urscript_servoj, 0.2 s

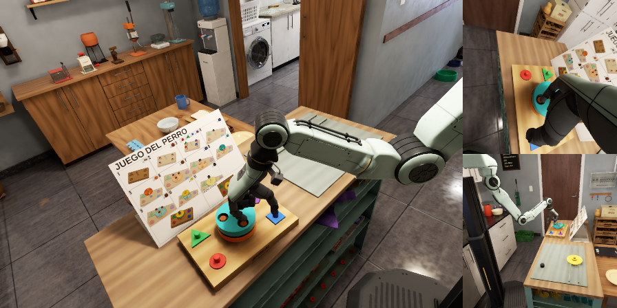R joints -24 24 93 -1 -98 3, 591 246 1032, -29 -11 -95, 89 33 -31, 46, tips 20 11 148, 19 101 149, 8 52 89, -13 48 80. Torso joints 809. Base. Camera 388 665 1590, 42 -69 -59, -89 -43 -13
servoj([-0.4207, 0.4130, 1.6306, -0.0250, -1.7097, 0.0586])
rq_move(153)
set_thumb([0.020, 0.011, 0.148])
set_index([0.019, 0.101, 0.149])
set_middle([0.008, 0.052, 0.089])
set_ring([-0.013, 0.048, 0.080])
set_torso([0.809])
set_base([0.000, 0.000, 0.0000])

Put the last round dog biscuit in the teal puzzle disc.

servoj([-0.4205, 0.4067, 1.6158, -0.0243, -1.6899, 0.0590])
rq_move(152)
set_ring([-0.013, 0.048, 0.079])
